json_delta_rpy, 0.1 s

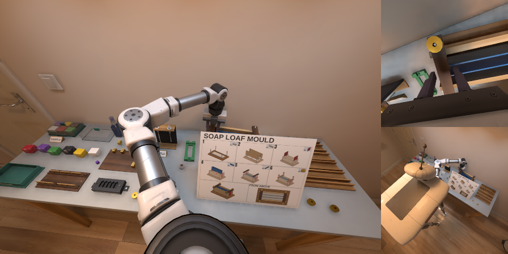R 787 -60 978, 0 0 -100, -12 -99 0, 42. Base. Camera 252 8 1487, 73 7 -68, 10 -100 0

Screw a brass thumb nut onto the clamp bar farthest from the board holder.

{"arm": {"grip": 0.04}}
